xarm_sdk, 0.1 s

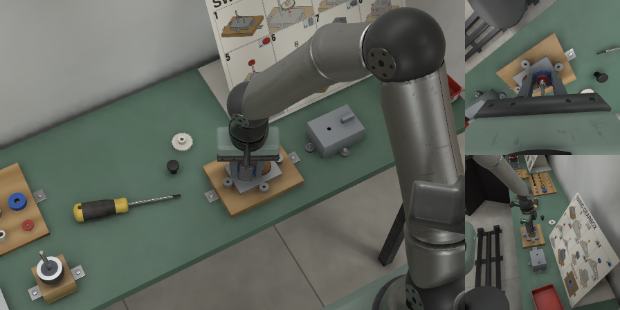R 445 107 51, 0 0 -100, 45 89 0, 35. Camera -165 480 1331, 44 -25 -86, -47 -88 1
arm.set_servo_cartesian([445.1, 106.6, 51.0, -180.0, 0.1, 153.1])
arm.set_gripper_position(268)

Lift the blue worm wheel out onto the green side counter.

arm.set_servo_cartesian([445.1, 106.6, 62.0, -180.0, 0.1, 153.2])
arm.set_gripper_position(251)
